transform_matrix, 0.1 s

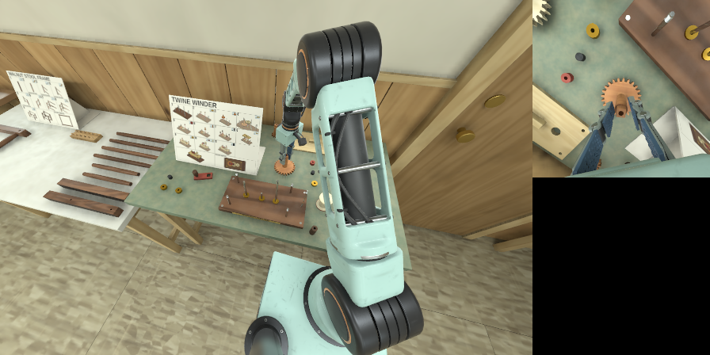R 533 215 73, 0 0 -100, -88 48 0, 32. Base. Camera -11 155 691, 55 16 -82, 27 -96 0
matrix: -0.477 -0.879 0.001 0.533 -0.879 0.477 -0.001 0.215 0.000 -0.001 -1.000 0.073; gripper: 0.032
base: 0.000 0.000 0.000

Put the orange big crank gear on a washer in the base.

matrix: -0.478 -0.878 0.002 0.533 -0.878 0.478 0.000 0.215 -0.001 -0.002 -1.000 0.073; gripper: 0.000
